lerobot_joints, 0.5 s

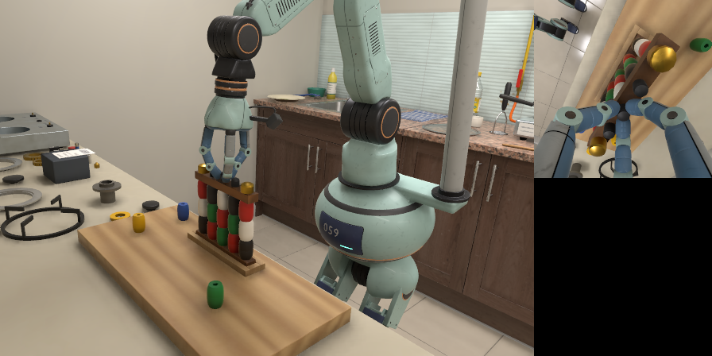R joints -1 10 106 -2 53 3, 446 0 202, 6 -3 -100, 100 -1 6, 10, tips 0 -13 146, 12 5 146, -11 7 146. Torso joints 279. Base. Camera 908 625 450, -64 -70 -31, -74 67 4
{"j1.pos": -0.9, "j2.pos": 9.6, "j3.pos": 106.1, "j4.pos": -2.2, "j5.pos": 53.4, "j6.pos": 2.7, "grip.pos": 7, "thumb_x.pos": 0.0, "thumb_y.pos": -12.9, "thumb_z.pos": 145.8, "index_x.pos": 11.8, "index_y.pos": 5.3, "index_z.pos": 146.1, "middle_x.pos": -11.3, "middle_y.pos": 6.9, "middle_z.pos": 146.0, "t1.pos": 279.2, "forward.pos": 0.0, "left.pos": 0.0, "turn_left.pos": 0.0}

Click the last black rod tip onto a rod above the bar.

{"j1.pos": -0.9, "j2.pos": 10.5, "j3.pos": 107.0, "j4.pos": -2.3, "j5.pos": 51.7, "j6.pos": 2.8, "grip.pos": 8, "thumb_x.pos": 0.0, "thumb_y.pos": 8.0, "thumb_z.pos": 132.8, "index_x.pos": -15.2, "index_y.pos": -8.7, "index_z.pos": 125.6, "middle_x.pos": 14.7, "middle_y.pos": -7.7, "middle_z.pos": 127.0, "t1.pos": 279.1, "forward.pos": 0.0, "left.pos": 0.0, "turn_left.pos": 0.0}
